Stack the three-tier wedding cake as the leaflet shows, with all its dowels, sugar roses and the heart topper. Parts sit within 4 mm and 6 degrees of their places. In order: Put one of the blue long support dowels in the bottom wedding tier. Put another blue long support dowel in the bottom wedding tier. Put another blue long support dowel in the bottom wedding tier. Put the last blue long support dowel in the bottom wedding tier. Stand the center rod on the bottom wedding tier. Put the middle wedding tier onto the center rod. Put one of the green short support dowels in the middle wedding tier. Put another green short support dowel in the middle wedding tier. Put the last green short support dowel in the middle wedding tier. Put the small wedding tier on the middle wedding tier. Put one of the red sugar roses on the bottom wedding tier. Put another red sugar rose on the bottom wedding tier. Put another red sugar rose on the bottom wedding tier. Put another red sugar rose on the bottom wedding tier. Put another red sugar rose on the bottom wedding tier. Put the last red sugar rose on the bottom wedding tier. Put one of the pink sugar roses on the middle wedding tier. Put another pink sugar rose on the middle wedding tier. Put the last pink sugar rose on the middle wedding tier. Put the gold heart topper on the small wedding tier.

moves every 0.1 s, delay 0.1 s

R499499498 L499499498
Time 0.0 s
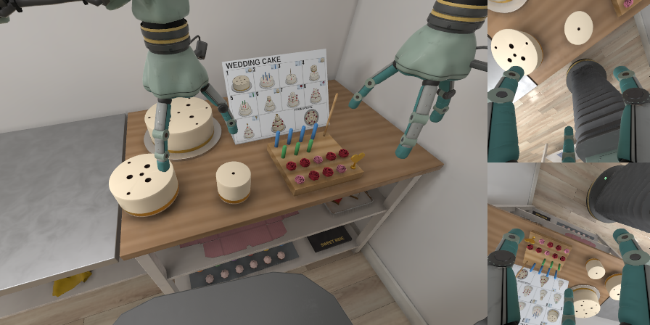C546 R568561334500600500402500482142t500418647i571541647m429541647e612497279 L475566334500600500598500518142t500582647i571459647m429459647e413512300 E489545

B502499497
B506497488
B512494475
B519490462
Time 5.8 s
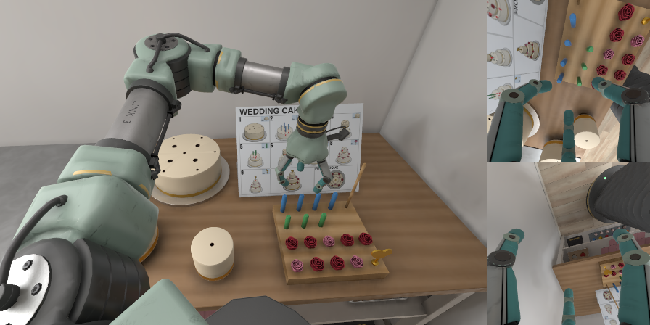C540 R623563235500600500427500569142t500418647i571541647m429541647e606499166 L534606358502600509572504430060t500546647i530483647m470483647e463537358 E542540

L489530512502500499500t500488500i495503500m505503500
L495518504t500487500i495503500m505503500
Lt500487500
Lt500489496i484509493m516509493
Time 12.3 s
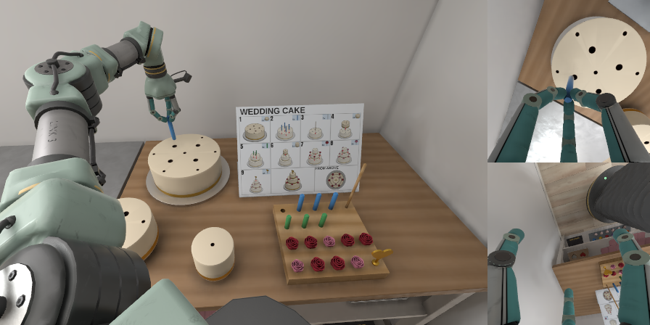C540 R624562235500600500427500569142t500418647i571541647m429541647e606499166 L439596425499599511588506453008t500511646i511494646m489494646e421542350 E542540

L499513493496500502500
L499513495497500501500
L500511497
L500511497
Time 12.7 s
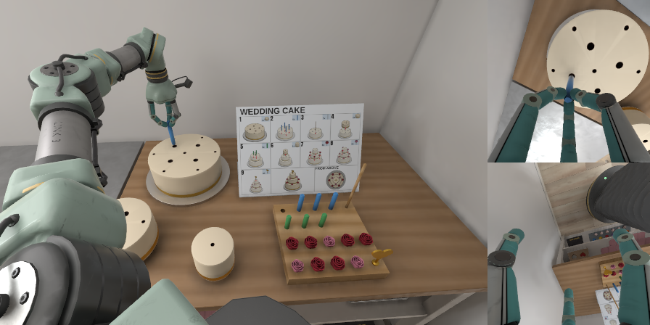C540 R624562235500600500427500569142t500418647i571541647m429541647e606499166 L438601423498600506588505453008t500511646i511494646m489494646e422544351 E542540

L500516498
L500522498
L500530498e503509503
L500534498
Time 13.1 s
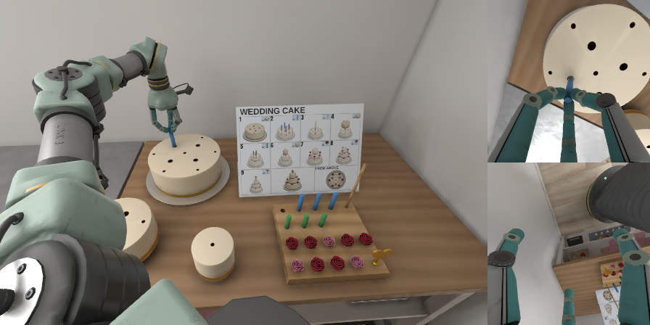C540 R623562235500600500427500569142t500418647i571541647m429541647e606499166 L438608423498600506588504453008t500511646i511494646m489494646e422547351 E542540

L500533498
L500529498
L500518498
L500508498
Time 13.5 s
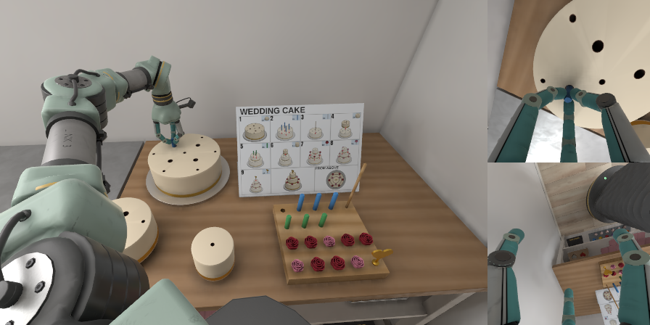C540 R623562235500600500427500569142t500418647i571541647m429541647e606499166 L438619423498600506588504453008t500511646i511494646m489494646e422550351 E542540

hold
hold
hold
Lt500494497i492505496m508504496
L500497499t500501500i499500500m501500500
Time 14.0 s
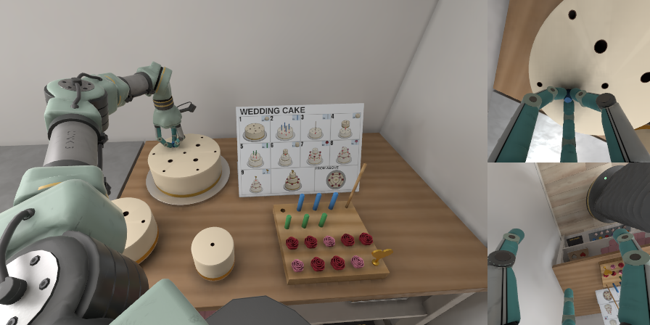C540 R623562235500600500427500569142t500418647i571541647m429541647e606499166 L438621423498600506588504453008t500511646i511494646m489494646e422551352 E542540

Lt500502500i501499500m499499500
L500495499t500502500i502499500m498499500
L500487498t500503499i503498499m497498499
L502477496500499500500t500508500i507496500m493496500
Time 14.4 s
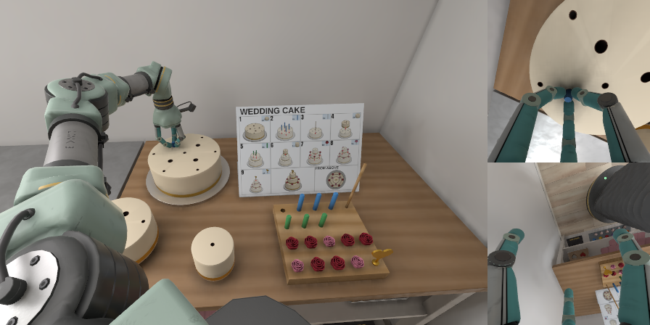C540 R623562235500600500427500569142t500418647i571541647m429541647e606499166 L438621423498600506588504453012t500514646i513493647m487493647e422551352 E542540

L509469491500496500500t500510500i508495500m492495500
L519465485500492500500
L532464477500487500500t500504500
L543465472499484500500t500502500i502499500
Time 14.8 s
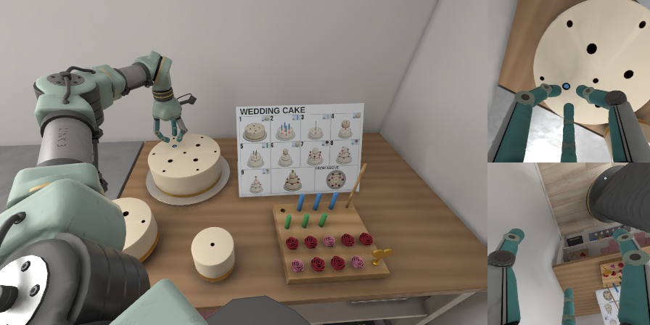C540 R624562235500600500427500569142t500418647i571541647m429541647e606499166 L442611420498600506591504458031t500524646i520488646m479488646e419546350 E542540

L551469468499482500500
L555474466499482500500
L557480465499482499500
L557485465499481499500
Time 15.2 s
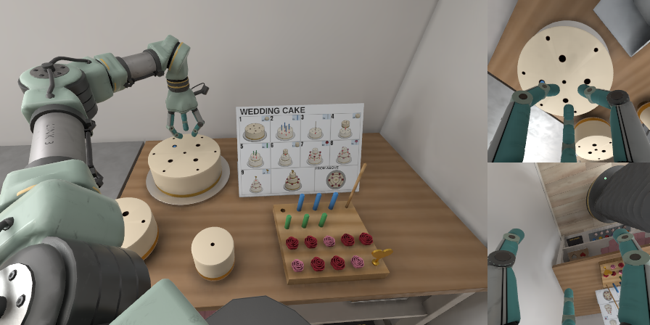C540 R624562235500600500427500569142t500418647i571541647m429541647e606499166 L460601409497600505598504479034t500525646i522487646m479488646e420542350 E542540

L558489465499481499500
L559493465499481499500
L559497465499480499500
L560501466499480499500e532494512
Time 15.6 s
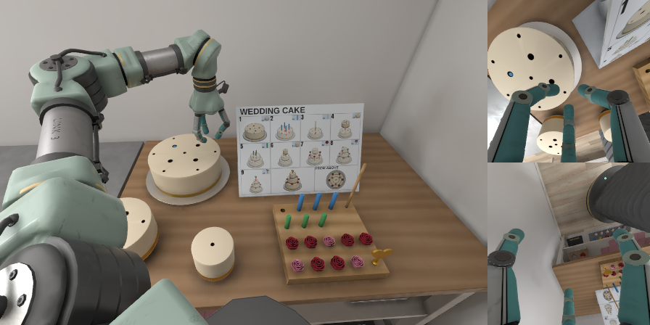C540 R623562235500600500427500569142t500418647i571541647m429541647e606499166 L477598398497600503600503498034t500525646i522487646m479488646e424541352 E542540

L559504467499480499500e537495513
L559507467499480498500
L559510467499479498500
L559513468499479498500
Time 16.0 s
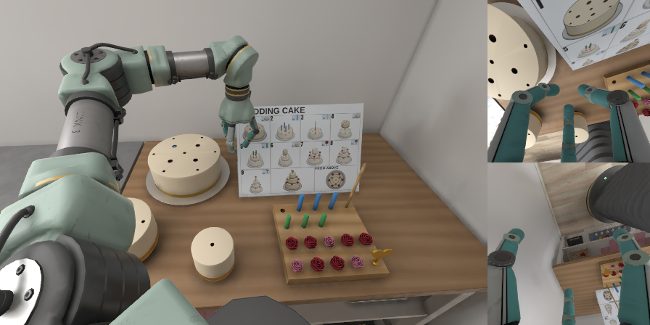C540 R623563235500600500427500569142t500418647i571541647m429541647e606499166 L501600385497600501597502525034t500525646i522487646m479488646e439539356 E542540

L558515469500479499500
L558518469500479499500
L557521470500479498500
L555524471500478498500
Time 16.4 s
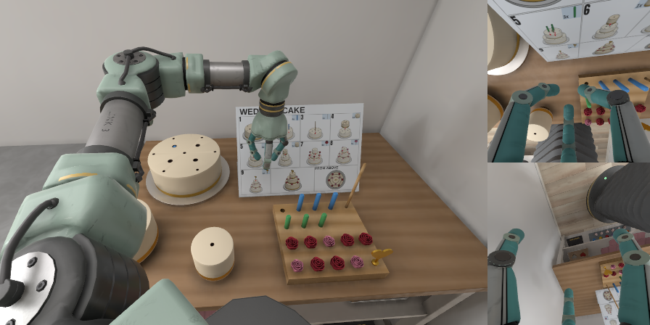C540 R623562235500600500427500569142t500418647i571541647m429541647e605499166 L521606374498600501587502549034t500525646i522487646m479488646e456543359 E542540

L551526474500479498500
L545527477500481499500
L532526483500485499500
L518524490500490499500
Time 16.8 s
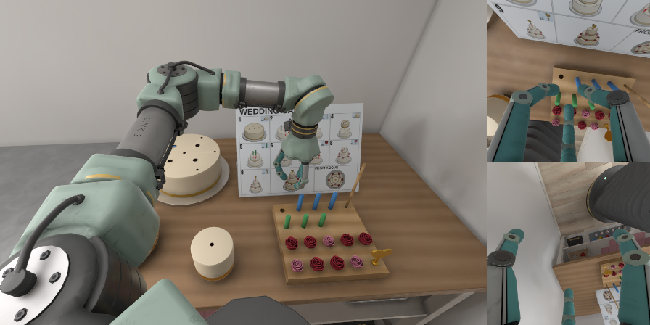C540 R623563235500600500427500569142t500418647i571541647m429541647e605499166 L537614365499600500575501567034t500525646i522487646m479488646e467548360 E542540

L507515496
L501507498500498499500
hold
hold
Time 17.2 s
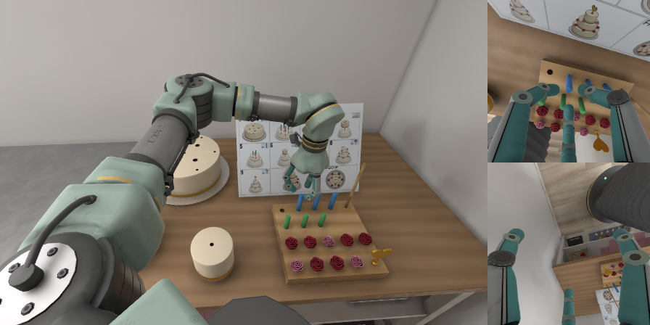C540 R623563234500600500427500569142t500418647i571541647m429541647e605499166 L542621363500600500568500573034t500525646i522487646m479488646e472552360 E542540

hold
hold
hold
L498499501
L497499501
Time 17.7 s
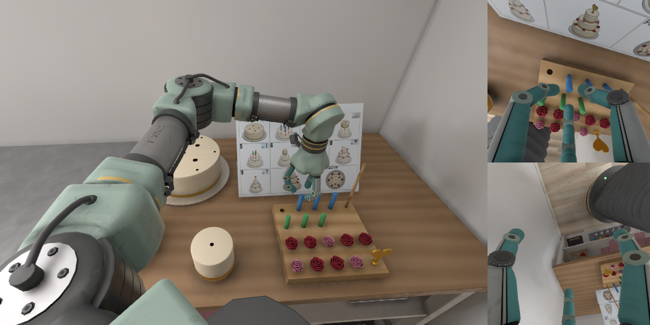C540 R623563235500600500427500569142t500418647i571541647m429541647e605499166 L542621363500600500568500573034t500525646i522487646m479488646e472553360 E542540

hold
hold
hold
L500500499t500497500i497502500m502501500
L500501498t500496500i496502500m504502500
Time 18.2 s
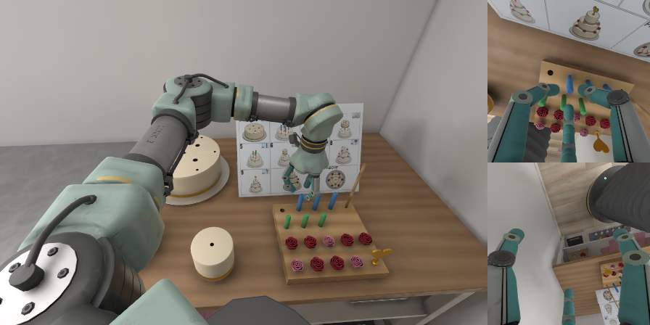C540 R623563235500600500427500569142t500418647i571541647m429541647e605499166 L542621363500600500568500573034t500525646i522487646m479488646e472553360 E542540

L500504498t500496500i496502500
L499508498t500496500i496502500m504502500
L499513499t500496500i496502500m504502500
L499517499t500496500i496503500m504502500
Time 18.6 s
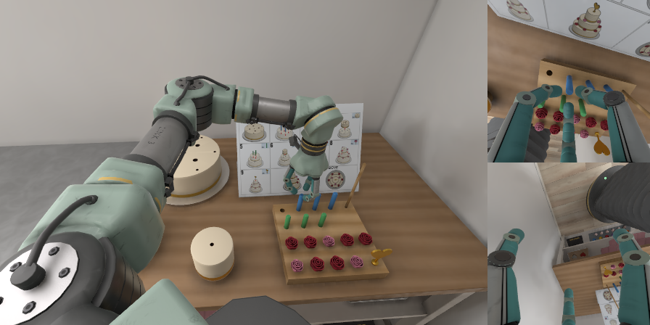C540 R623563235500600500427500569142t500418647i571541647m429541647e605499166 L542623363500600500568500573023t500520646i517490647m483490646e472554360 E542540

L499513499t500496500i496503500m504503500
Lt500496500i496503500m504503500
Lt500496500i496502500m504503500
L499499500t500496500i495502500m504502500
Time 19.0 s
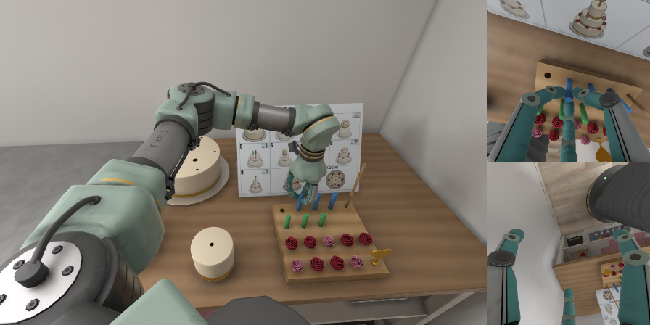C540 R623563235500600500427500569142t500418647i571541647m429541647e605499166 L542627362500600500568500573013t500515646i513493647m487493647e472556360 E542540

Lt500501500i499500500m501500500
L499497500t500496498i493504496m507504496
L499488499t500491495i488507492m513507492
L499477499t500487493i484509489m516509489
L498468500m515509490
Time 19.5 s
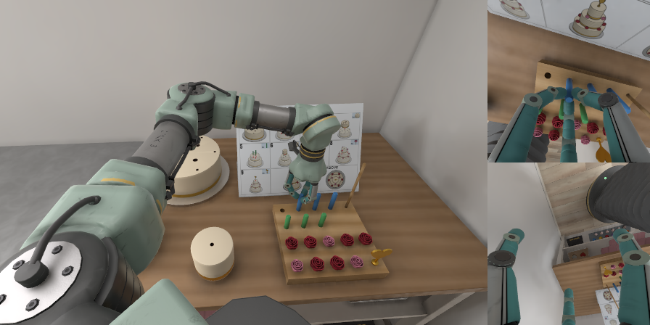C540 R623563235500600500427500569142t500418647i571541647m429541647e605499166 L542625363500600500568500573009t500513646i510494646m489494646e472555360 E542540

L495464501i485508491
L485462505m515508491
L474462510
L462463517
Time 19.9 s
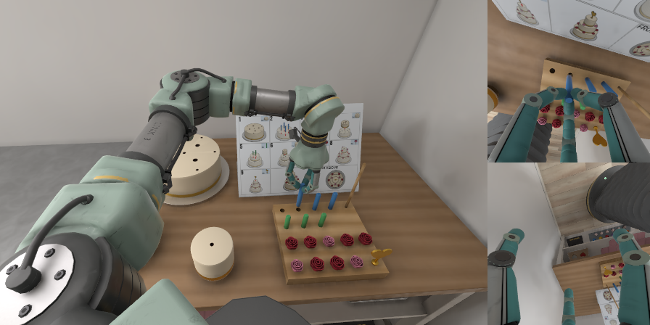C540 R623563235500600500427500569142t500418647i571541647m429541647e605499166 L540615363500600500568500573008t500513646i510494646m490494646e470549360 E542540

L454465521
L449469525
L447472527
L446476529
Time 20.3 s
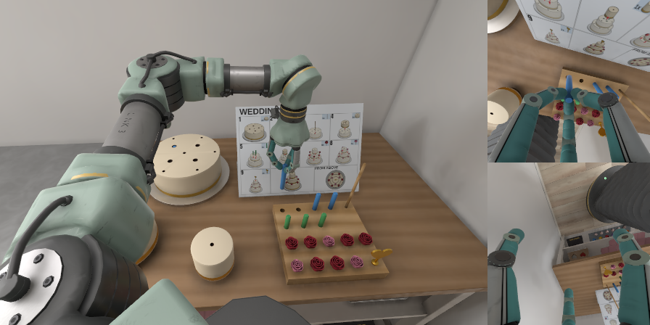C540 R623562234500600500427500569142t500418647i571541647m429541647e605499166 L526603371500600500568500573008t500512646i510494646m490494646e456542359 E542540

L446478530
L446481531
L445484532
L445487534
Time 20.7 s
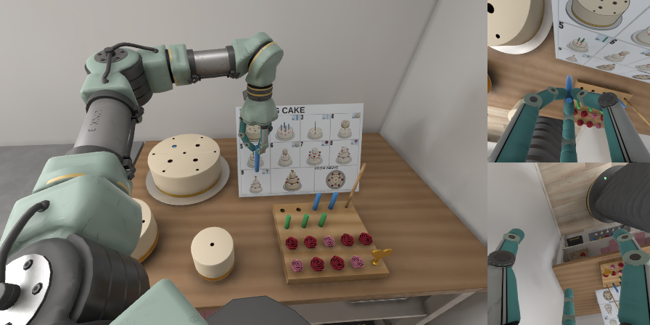C540 R623562235500600500427500569142t500418647i571541647m429541647e606499166 L508595382500600500568500573008t500512646i510494646m490494646e441539357 E542540

L446490535
L447493536
L448494537
L448497538
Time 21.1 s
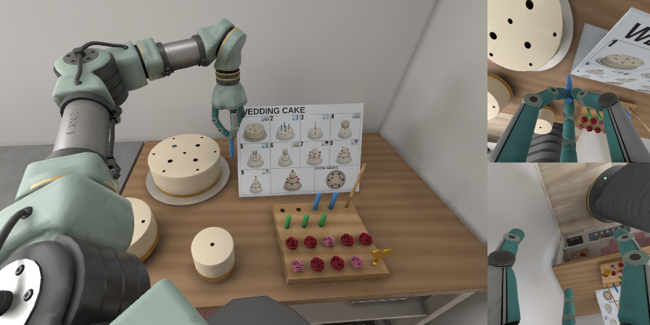C540 R623562235500600500427500569142t500418647i571541647m429541647e606499166 L489592395500600500568500573008t500512646i510494646m490494646e432539354 E542540

L449499540
L450504541
L453507541
L459511539
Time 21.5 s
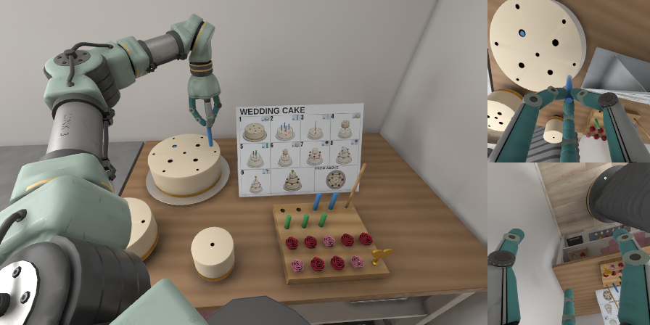C540 R623562235500600500427500569142t500418647i571541647m429541647e606499166 L472592410500600499568500573008t500512646i510494646m490494646e429539353 E542540

L467513534
L480516524
L490516514
L497511505i486509491m514509491
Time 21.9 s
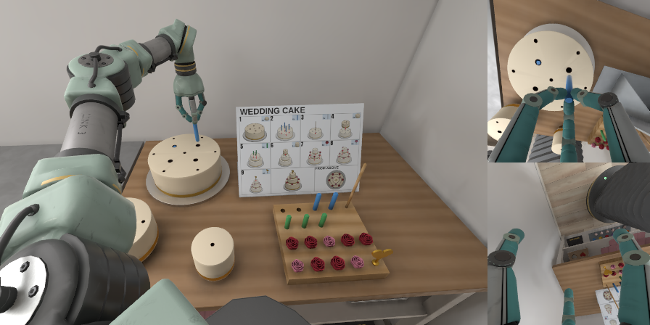C540 R623562235500600500427500569142t500418647i571541647m429541647e606499166 L459598423500600499568500573008t500512646i510494646m490494646e438542356 E542540

hold
hold
L501498498
hold
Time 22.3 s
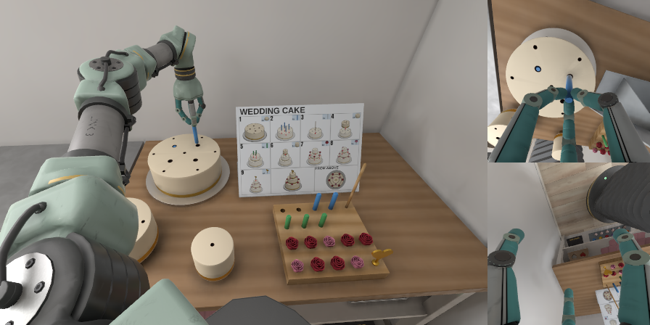C540 R623562235500600500427500569142t500418647i571541647m429541647e606499166 L459600424500600500568500573008t500513646i510495646m490494646e438543357 E542540

hold
L501499497
L502501496
L502503496
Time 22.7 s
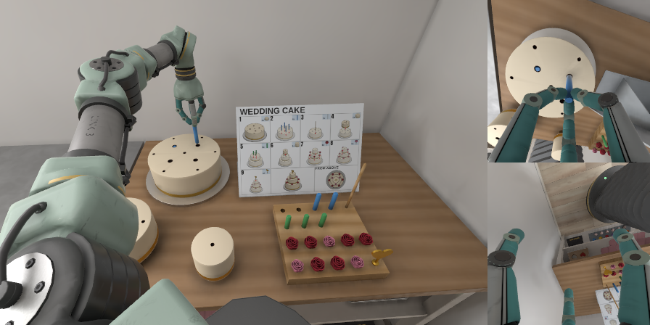C540 R623562235500600500427500569142t500418647i571541647m429541647e606499166 L459600424500600500568500573008t500513646i510495646m490494646e438543357 E542540

L501505497
L500507498
L500510498
L500517498
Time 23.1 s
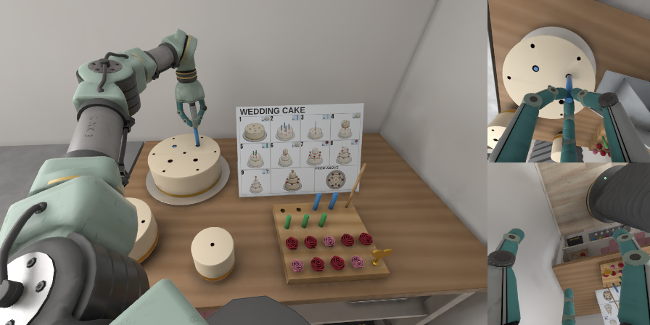C540 R623562235500600500427500569142t500418647i571541647m429541647e606499166 L460602424500600500568500573008t500513646i510495646m490494646e437544357 E542540

L500524498
L499530498
L500532498
L500531498
